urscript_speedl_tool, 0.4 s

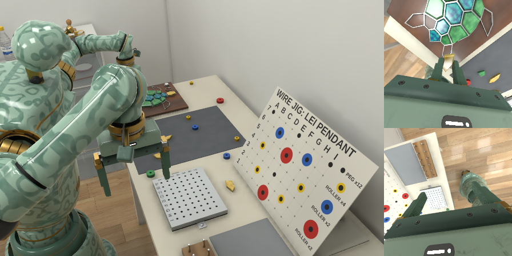R -137 499 556, 0 100 1, -94 1 -34, 110. L -285 712 1324, 1 100 0, 80 -1 -60, 22. Base. Camera 812, -3 56 83, 100 5 0

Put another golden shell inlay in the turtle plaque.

speedl(in_tool([0.000, 0.000, 0.000, 0.00, 0.00, 0.00]), a=5) # right
rq_move(0) # right
speedl(in_tool([-0.002, -0.002, 0.021, 0.00, 0.00, 0.00]), a=5) # left
rq_move(225) # left
set_base([0.001, 0.000, -0.001])
